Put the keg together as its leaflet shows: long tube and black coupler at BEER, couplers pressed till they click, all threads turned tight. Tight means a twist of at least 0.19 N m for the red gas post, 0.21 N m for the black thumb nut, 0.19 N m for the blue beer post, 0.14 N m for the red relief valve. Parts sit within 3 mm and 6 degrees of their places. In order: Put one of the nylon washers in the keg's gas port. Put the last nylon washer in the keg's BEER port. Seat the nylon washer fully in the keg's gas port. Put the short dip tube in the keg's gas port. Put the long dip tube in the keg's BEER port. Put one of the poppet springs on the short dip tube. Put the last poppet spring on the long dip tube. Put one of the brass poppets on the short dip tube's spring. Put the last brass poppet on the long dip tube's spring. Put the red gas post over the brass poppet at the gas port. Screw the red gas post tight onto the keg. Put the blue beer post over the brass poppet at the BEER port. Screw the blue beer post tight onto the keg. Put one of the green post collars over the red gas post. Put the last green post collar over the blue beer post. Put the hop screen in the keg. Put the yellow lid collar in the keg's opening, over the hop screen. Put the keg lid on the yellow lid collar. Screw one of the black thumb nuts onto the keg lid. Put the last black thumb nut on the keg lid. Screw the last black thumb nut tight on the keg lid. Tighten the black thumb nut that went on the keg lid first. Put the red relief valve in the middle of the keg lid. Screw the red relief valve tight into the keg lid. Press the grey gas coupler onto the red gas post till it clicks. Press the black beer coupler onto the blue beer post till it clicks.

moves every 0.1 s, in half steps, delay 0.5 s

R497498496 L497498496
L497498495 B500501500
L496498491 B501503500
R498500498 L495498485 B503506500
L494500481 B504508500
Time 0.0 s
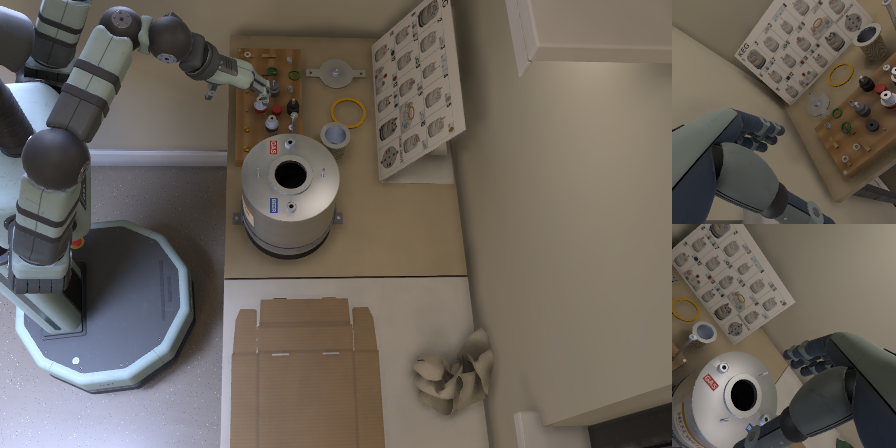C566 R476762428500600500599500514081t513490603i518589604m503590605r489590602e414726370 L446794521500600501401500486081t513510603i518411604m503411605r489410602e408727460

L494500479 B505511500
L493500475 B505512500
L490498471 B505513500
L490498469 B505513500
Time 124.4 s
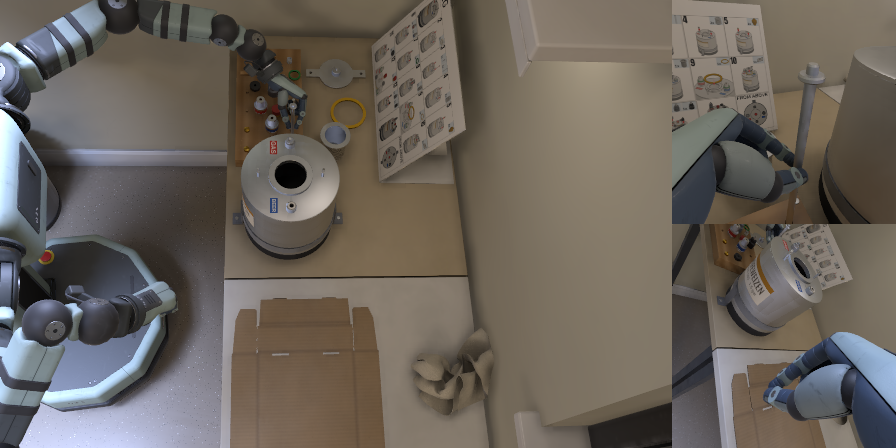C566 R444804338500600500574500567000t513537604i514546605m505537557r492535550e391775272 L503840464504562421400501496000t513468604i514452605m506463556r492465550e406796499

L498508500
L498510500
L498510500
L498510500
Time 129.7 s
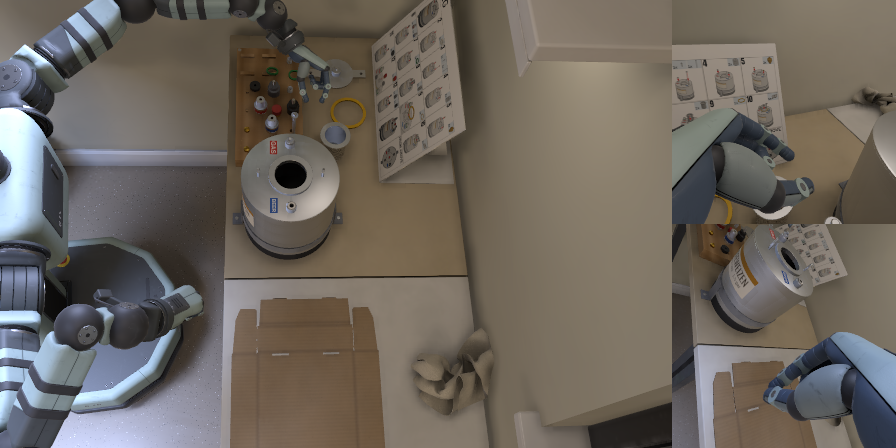C566 R462804336500600500574501567000t513537604i514546605m505537557r492535550e408775269 L520819467504562422400498494012t513478605i513443605m505464562r492466555e423784497

B509497500
hold
hold
hold
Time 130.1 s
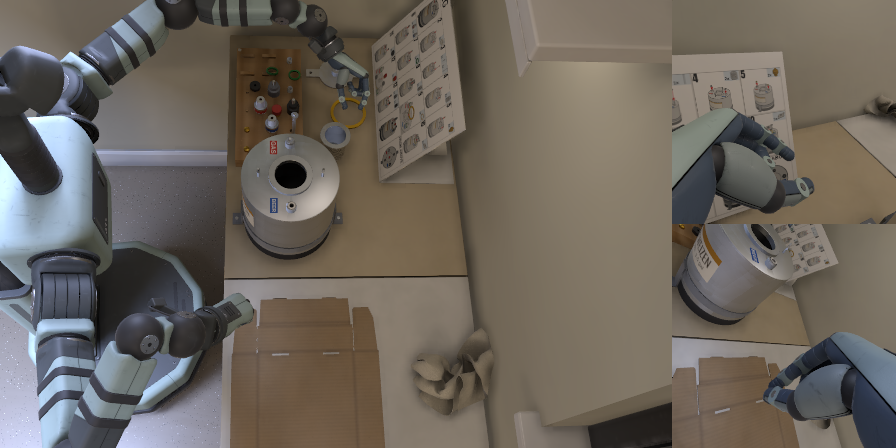C566 R481805333499600500574501567000t513537604i514546605m505537557r492535550e427775267 L540819465504562422400498494012t513478605i513443605m505464562r492466555e441784495

hold
hold
hold
hold
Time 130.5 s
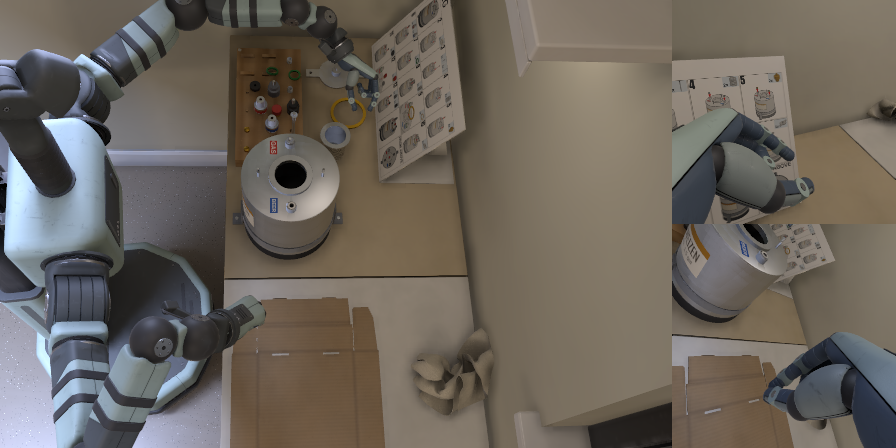C566 R482804333500600500574500567000t513537604i514546605m505537557r492535550e429775266 L541818465504562422400498494012t513478605i513443605m505464562r492466555e443784495

hold
L496498501
L496500499502500500500t500501500i500499500
L475498497514500499500t500502500i500498500
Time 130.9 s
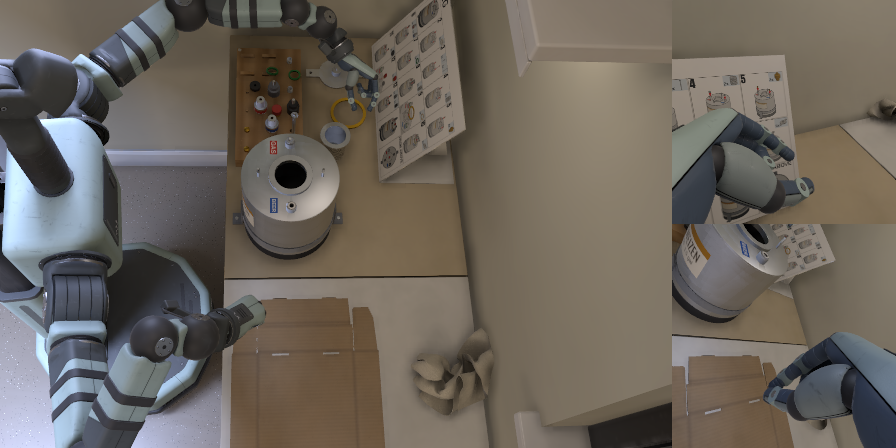C566 R483804333500600500574501567000t513537604i514546605m505537557r492535550e429775267 L542819465504562422400498494012t513478605i513443605m505464562r492466555e444784494

L448494496531500500500
L423490495549500500500
L409490492563502499500
L404494489571502500500
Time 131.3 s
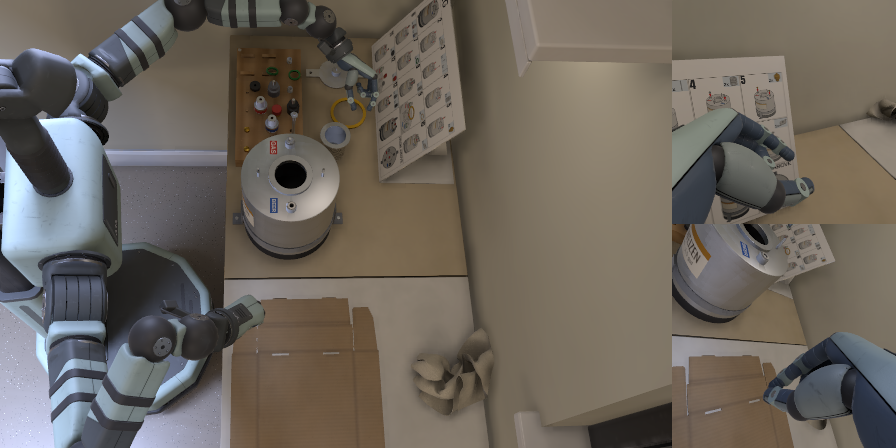C566 R482804333500600500574500567000t513537604i514546605m505537557r492535550e429775266 L541819465504562422400498494012t513478605i513443605m505464562r492466555e443784494

L406498489571502500500e466452503
L408500490567502500500e477460497
L415502493557502500500
L436512497537500501500
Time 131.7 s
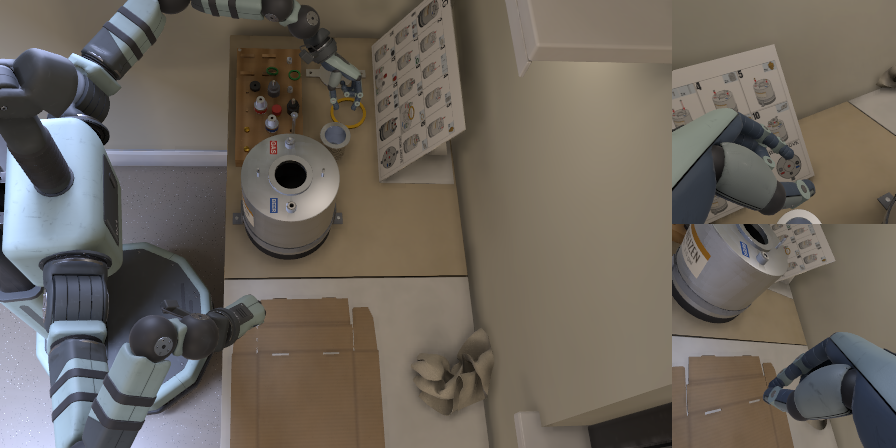C566 R482804333500600500574501567000t513537604i514546605m505537557r492535550e429775266 L529818464504581441400500493015t513480605i513441605m505464562r492466555e435778500

L463522498515500501500
L484518499
hold
L498500498
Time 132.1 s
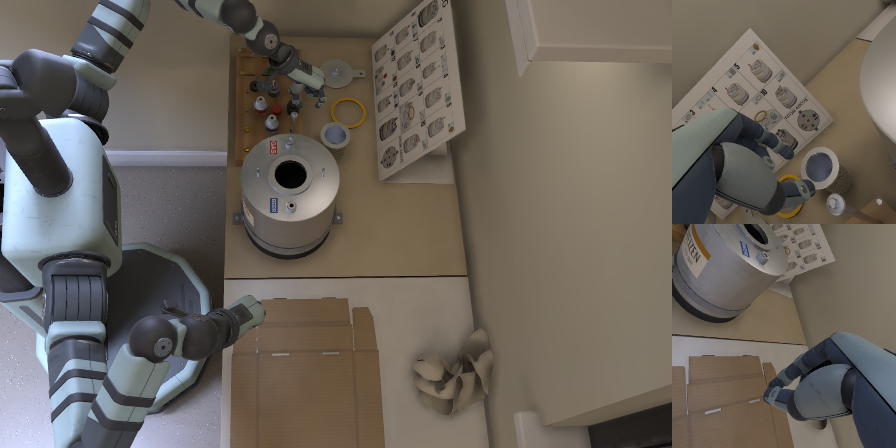C566 R482804333500600500574501567000t513537604i514546605m505537557r492535550e429775267 L507818463503600493400503496015t513480605i513441605m505464562r492466555e425766501

hold
hold
hold
hold
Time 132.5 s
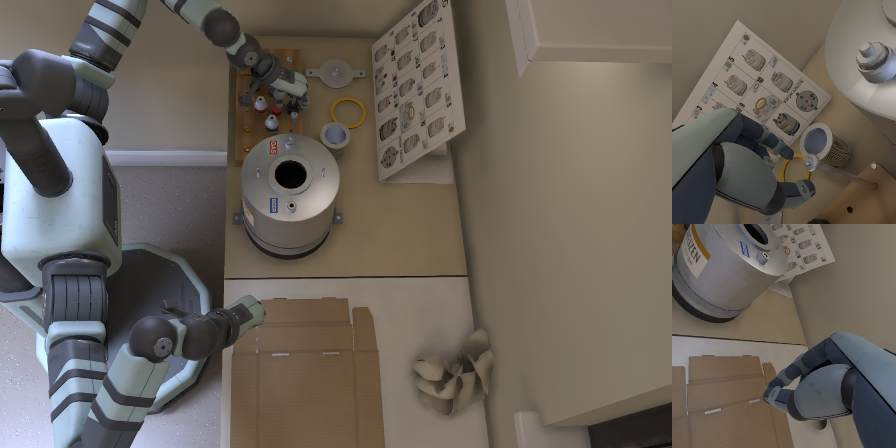C566 R482804333500600500574501567000t513537604i514546605m505537557r492535550e429775267 L503821463503600500400503496015t513480605i513441605m505464562r492466555e424765502

L504510497500500502500
L507522493499500504500
L507526493
L503522495500500502500
L502516498
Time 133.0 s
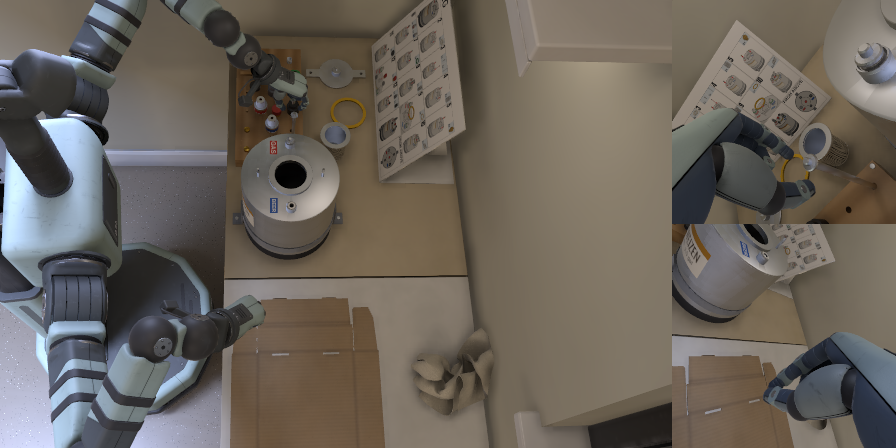C566 R482804333500600500574500567000t513537604i514546605m505537557r492535550e429775267 L502821463502600499400502496015t513480605i513441605m505464562r492466555e424765502

L500512498
L498508498
hold
hold
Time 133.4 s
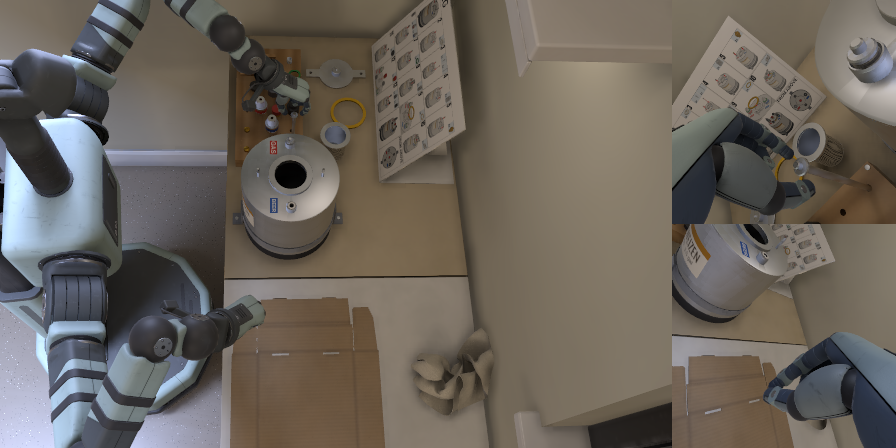C566 R483804333500600500574500567000t513537604i514546605m505537557r492535550e429775267 L504825462500600499400500496015t513480605i513441605m505464562r492466555e426766501

hold
L496496501498502500500t500496500i500504500
Lt500494500i500505500
L498498502500502500500i500505500
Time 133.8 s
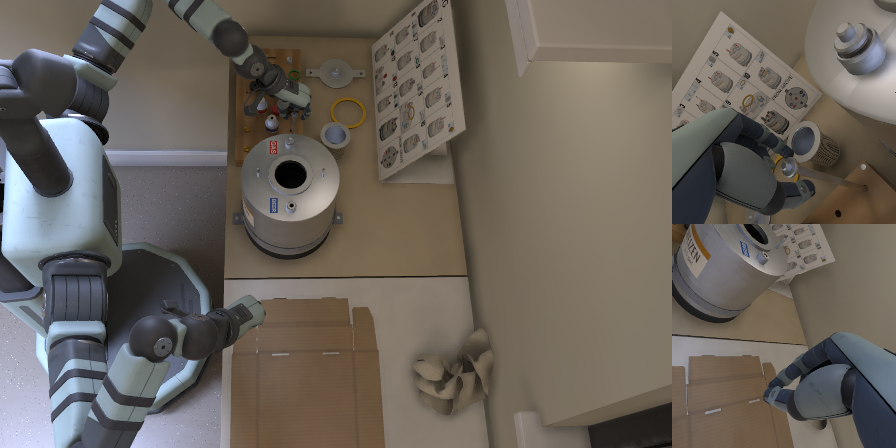C566 R482804333500600500574500567000t513537604i514546605m505537557r492535550e429775267 L504828461500600499400500496015t513480605i513441605m505464562r492466555e428767501

L498498500500502500500t500495500i500505500
L498498500500502500500t500496500i501505500
L498498500500502500500t500496500i501506500
L498500500500502500500t500495500i501506500
L498500500500502500500t500495500i500506500
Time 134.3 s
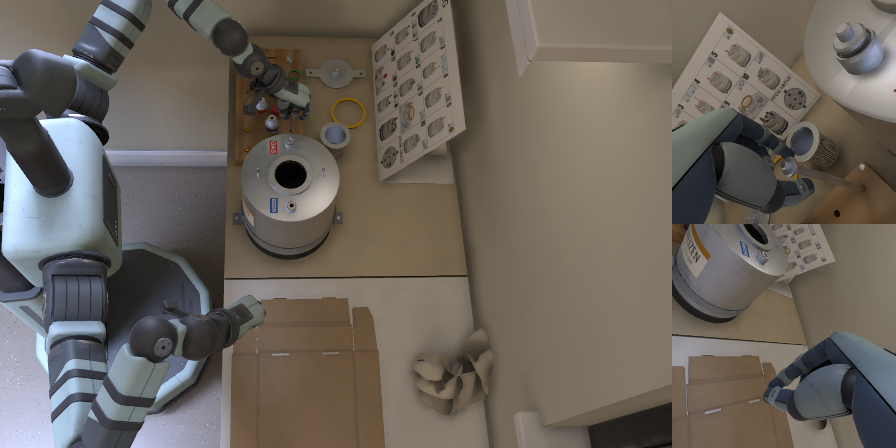C566 R482804333500600500574500567000t513537604i514546605m505537557r492535550e429775267 L504828461500600499400500497009t513476605i513445605m505464562r492466555e427767501

L498498500500502500500t500497499i500504499
L498498500500502500500t501493497i501508496m500500498r500500498
L498498500500502498500t501491497i502509496m500500497
L498498500500502498500t501489497i502509497r500500497
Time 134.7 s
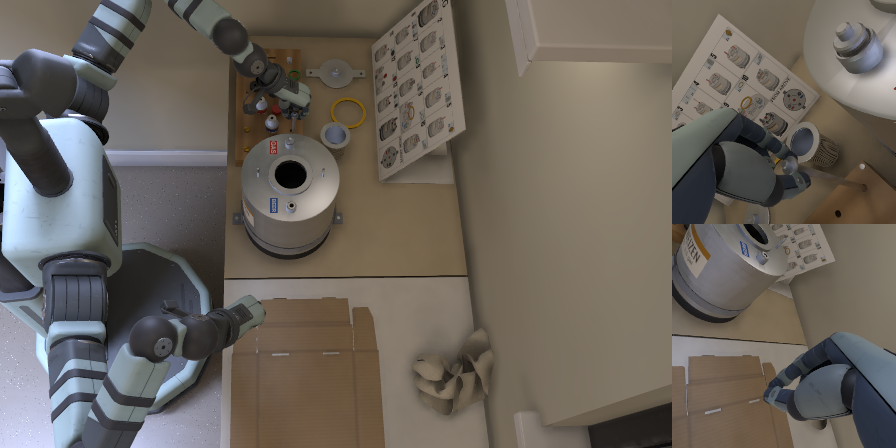C566 R482804333500600500574500567000t513537604i514546605m505537557r492535550e429775267 L504828461499600499400499498003t513472605i514450606m505464562r492466555e427767501

L496500501500502500500t500490497m500500497
Lt500491497m500500497r500500498
Li501510497r500500498
Lm500500497r500500498
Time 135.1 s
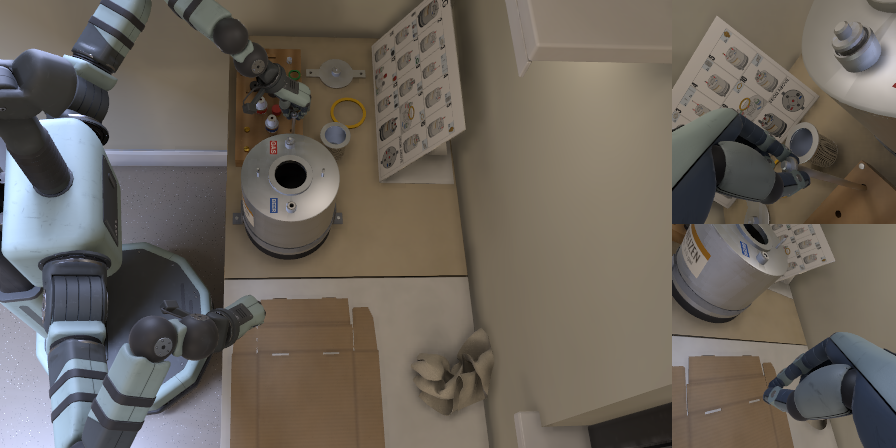C566 R482804333500600500574500567000t513537604i514546605m505537557r492535550e429775267 L504828461499600499400499500000t513470604i513453605m505464561r492466554e427767501

L498496500
L498486500t501491498m500500497r500500498
L498472498
L498460498
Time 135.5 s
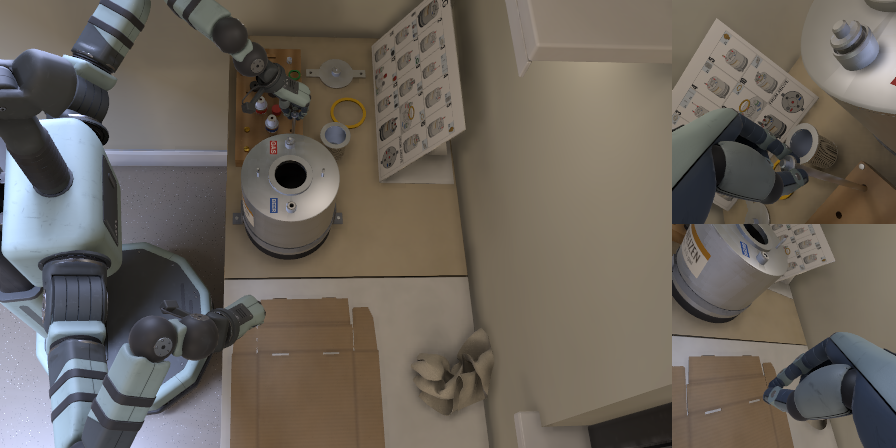C566 R482804333500600500574500567000t513537604i514546605m505537557r492535550e429775267 L504828461500600499400500501000t513469604i514452606m505464558r492466552e426768502

L498448500m500499499r500499498
L498434500
L498422498
L497412496502498500500
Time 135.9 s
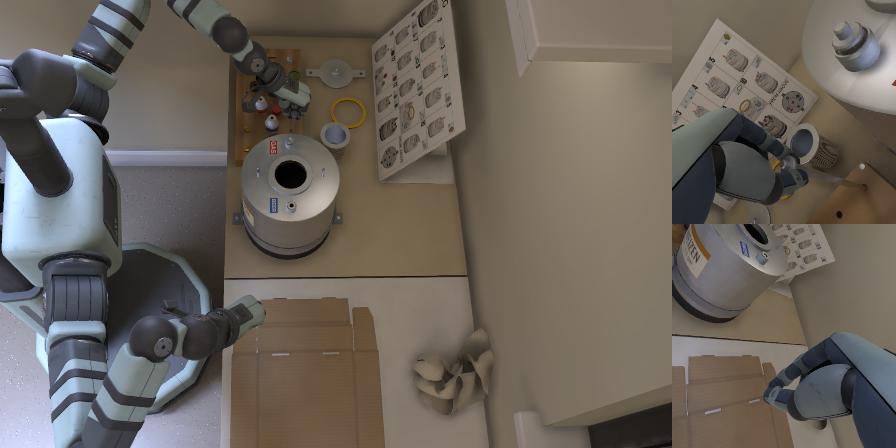C566 R482804333500600500574501567000t513537604i514546605m505537557r492535550e429775267 L504827461500600499400500501000t512470604i514453606m505464555r492466550e426767501

L496402493t502491497m500499499r500499500e492446469
L497396486e487432458
L498392480502498498500
L497392474e491436445
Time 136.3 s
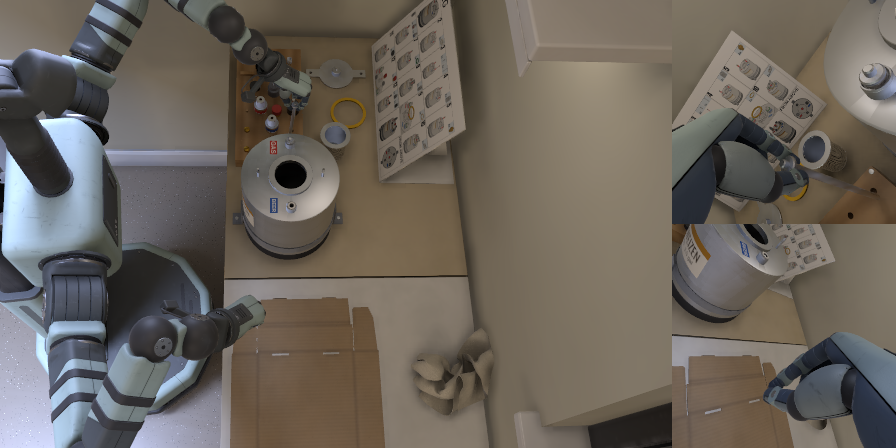C566 R482804333500600500574500567000t513537604i514546605m505537557r492535550e429775267 L504816461500600498400500501000t512470605i514453606m505463554r492465547e425762500

L497398466502498498500e491438437
L497402454
L496410440500496498500e498446423
L497426425e499450416
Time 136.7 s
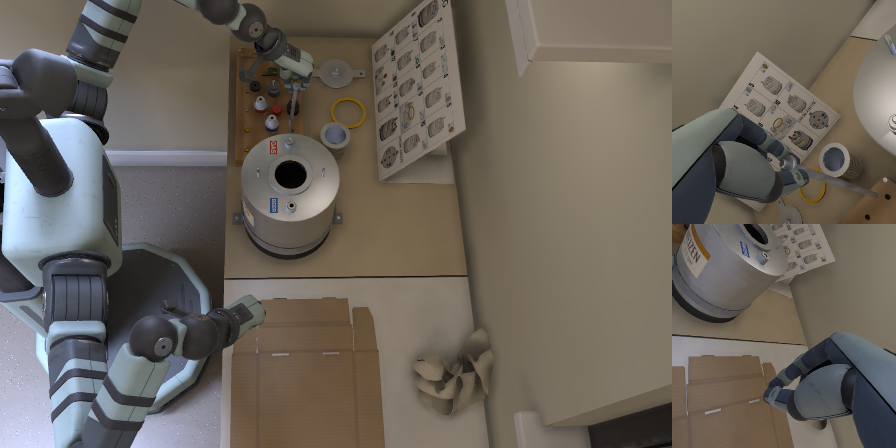C566 R482804333500600500574501567000t513537604i514546605m505537557r492535550e429775267 L504795459500600499400500501000t513469605i514453606m505462553r492464547e423750493

L498444411502498498500
L496464401502498498500
L497478396502498498500
L497490395
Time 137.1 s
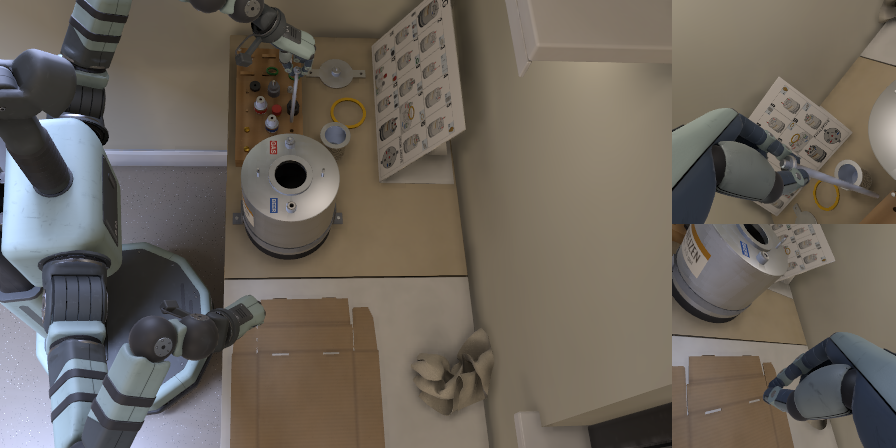C566 R482804333500600500574501567000t513537604i514546605m505537557r492535550e429775267 L504772452502600500400502499000t513469605i514453606m505462553r492464547e421737480

L497498395500498498500
L496504401500498498500e507494423
L494506413500498498500
L494514442
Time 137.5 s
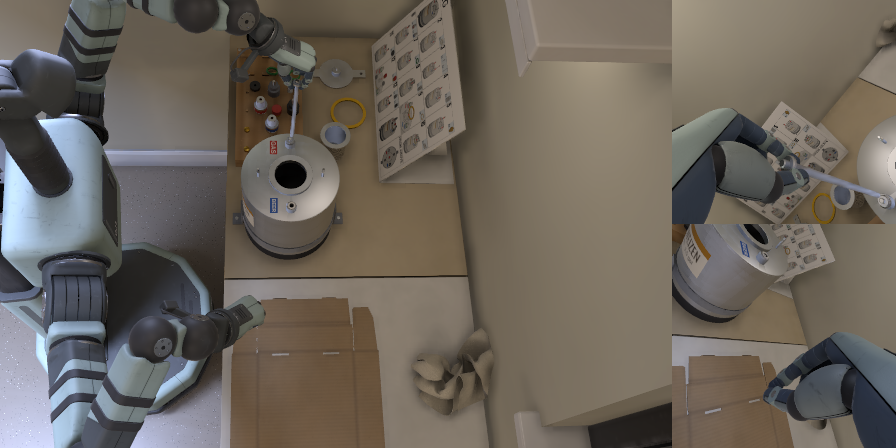C566 R482804332500600500574500567000t513537604i514546605m505537557r492535550e429775267 L504760432503600500400503498000t513469605i514453606m505462553r492464547e421728462

L496524470
L498518492
hold
hold
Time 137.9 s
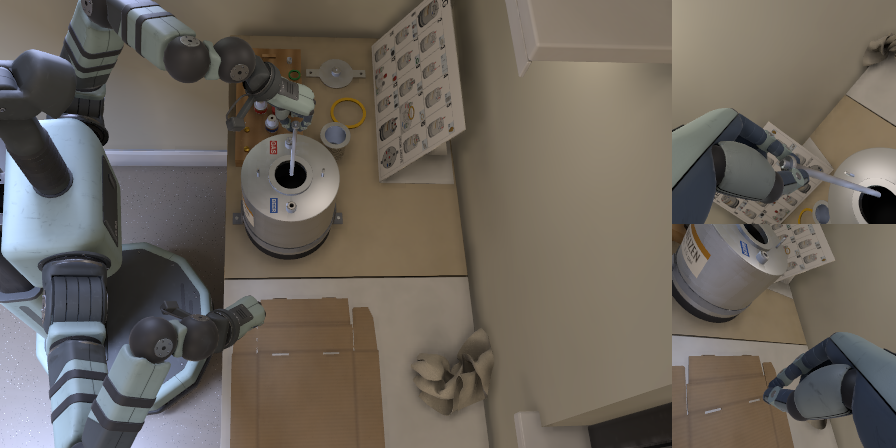C566 R483804332500600500574500567000t513537604i514546605m505537557r492535550e429774267 L504759406505600501400505496000t513469605i514453606m505462553r492464547e424726441

hold
hold
hold
hold
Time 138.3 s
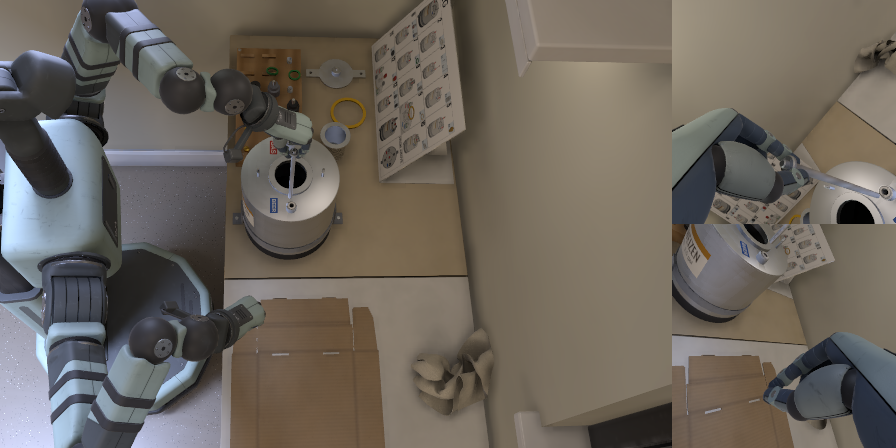C566 R483804333500600500574500567000t513537604i514546605m505537557r492535550e429774267 L504762400505600500400505496000t513469605i514453606m505462553r492464547e425726440

hold
hold
L496500503
L497500505
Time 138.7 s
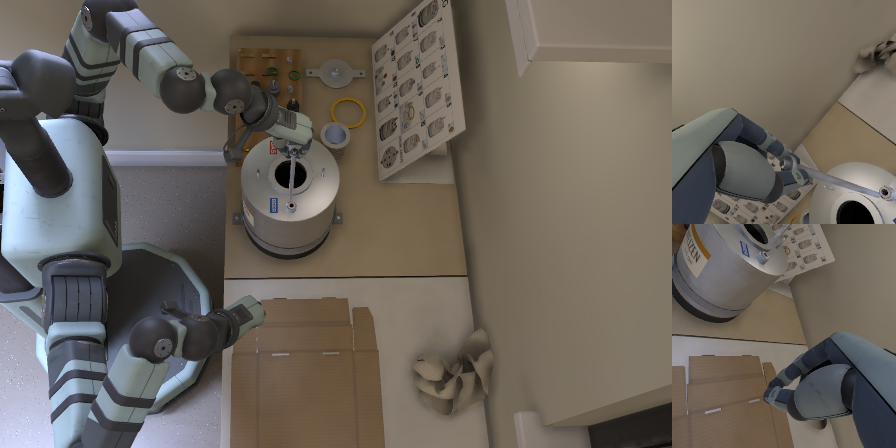C566 R482804332500600500574500567000t513537604i514546605m505537557r492535550e429774267 L504762400505600500400505496000t513469605i514453606m505462553r492464547e425726440

hold
hold
hold
L498502500
L498506498
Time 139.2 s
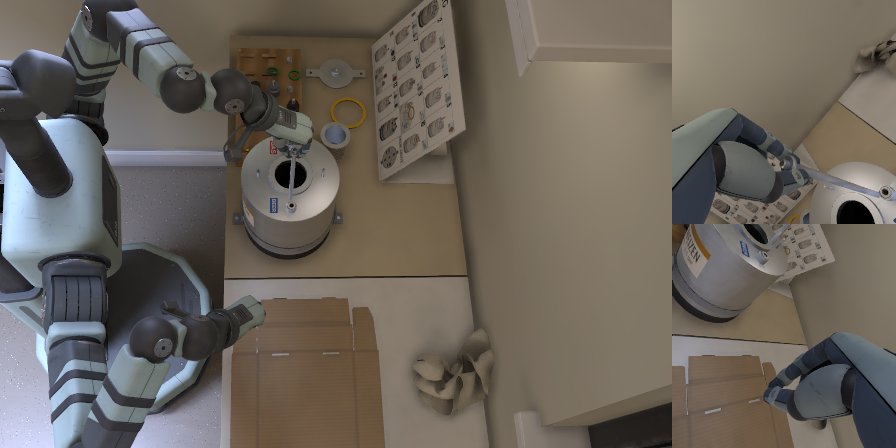C566 R482804332500600500574500567000t513537604i514546605m505537557r492535550e429774267 L504762400505600500400505496000t513469605i514453606m505462553r492464547e425726440

L497508496
L500510498
L500512498
L500512498
L500508498
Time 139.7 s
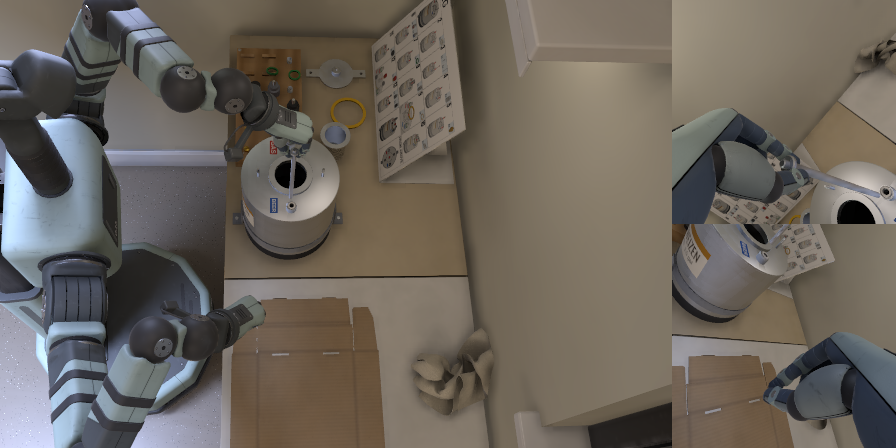C566 R482804332500600500574500567000t513537604i514546605m505537557r492535550e429774267 L504763400505600500400505496000t513469605i514453606m505462553r492464547e425726440

L498504498
L498502498
hold
hold
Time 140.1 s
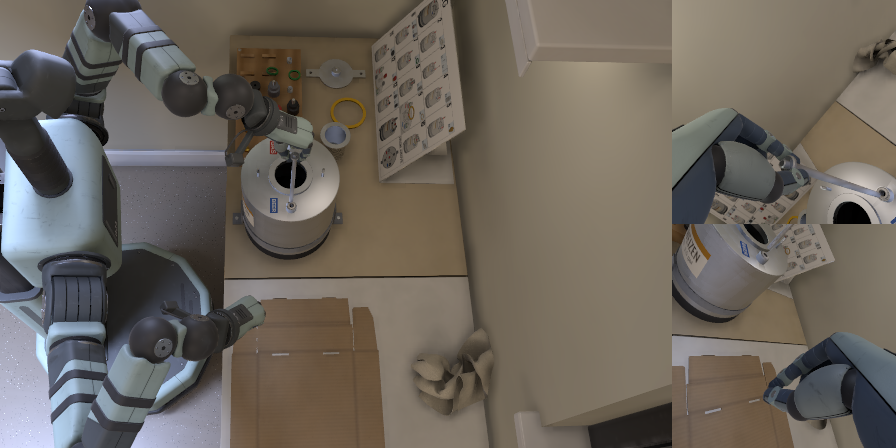C566 R482804332500600500574500567000t513537604i514546605m505537557r492535550e429774267 L504765399505600500400505496000t513469605i514453606m505462553r492464547e426727440

hold
hold
hold
hold
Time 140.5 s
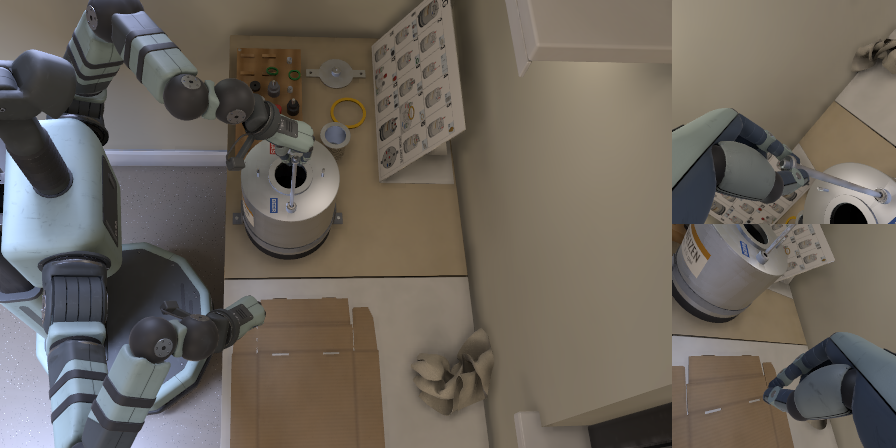C566 R482804332500600500574500567000t513537604i514546605m505537557r492535550e429774267 L504767398505600500400505496000t513469605i514453606m505462553r492464547e427727440

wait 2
L496500503
L496504503
L496506503
L496506503
hold
L496502501
L496502501
L496504503
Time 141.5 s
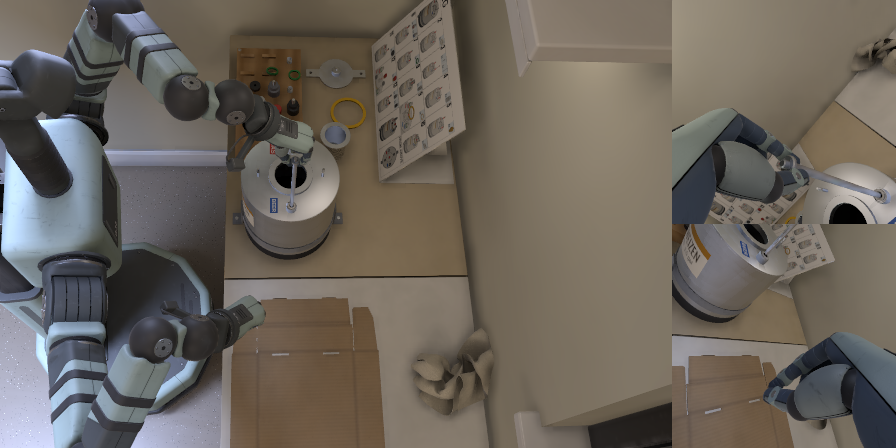C566 R482804332500600500574500567000t513537604i514546605m505537557r492535550e429774267 L504767398505600500400505496000t513469605i514453606m505462553r492464547e427727440

hold
L498502502
L498504500
L496506501
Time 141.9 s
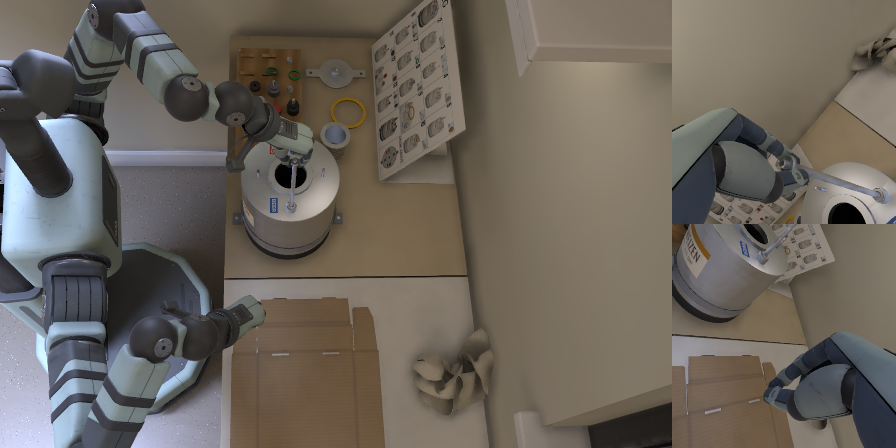C566 R482804332500600500574500567000t513537604i514546605m505537557r492535550e429774267 L504768398505600500400505496000t513469605i514453606m505462553r492464547e427727441

L496508503
L496508503
L496506503
hold
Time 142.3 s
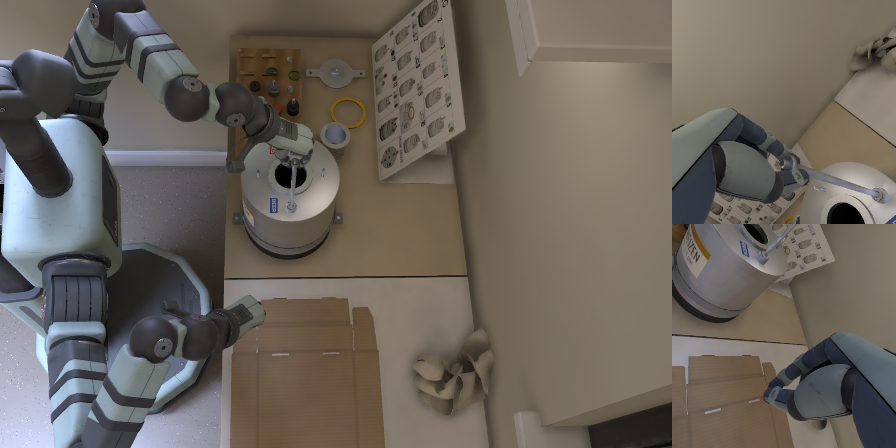C566 R482804333500600500574500567000t513537604i514546605m505537557r492535550e429774267 L504769398505600500400505496000t513469605i514453606m505462553r492464547e427728441

L498500502
hold
hold
L496498503
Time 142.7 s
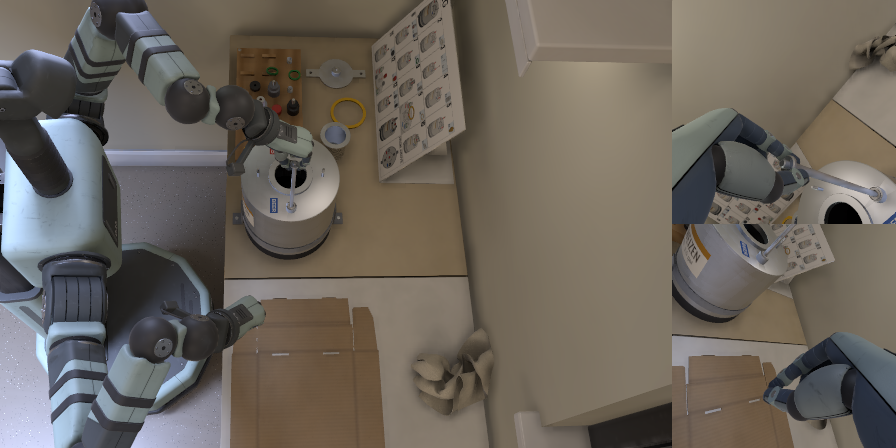C566 R482804333500600500574500567000t513537604i514546605m505537557r492535550e429774267 L504771398505600500400505496000t513469605i514453606m505462553r492464547e428728442

hold
L496512503
L496538503
L498566502
L498586502
L496596501
L496598501
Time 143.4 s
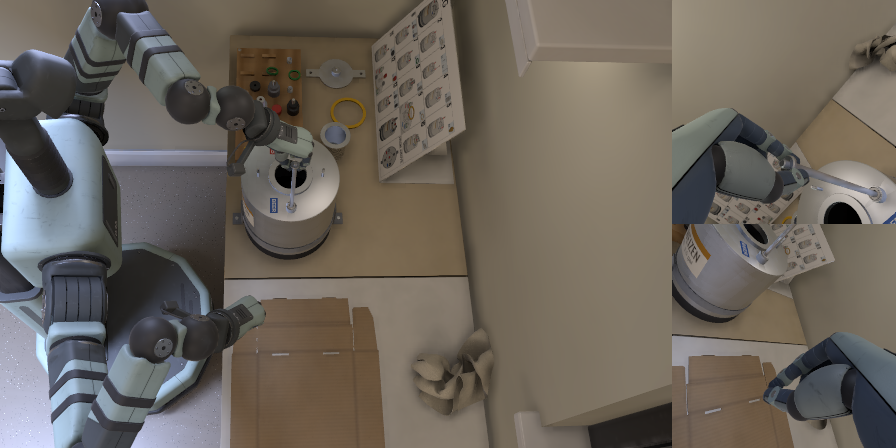C566 R482804332500600500574500567000t513537604i514546605m505537557r492535550e429774267 L504771398505600500400505496000t513469605i514453606m505462553r492464547e428728442

L496592501e541530510
L496582501500502498500
L496564503
L496546503
